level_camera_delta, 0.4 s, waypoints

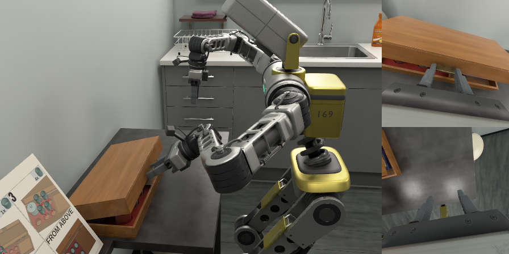R 3 472 1439, -9 100 1, 13 0 99, 59. L -131 571 1042, -82 57 11, 13 0 99, 44. Base. Camera 1452, -1 38 92, 100 3 0

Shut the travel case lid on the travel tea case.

R500500500 L506521501500500504495 B500500500
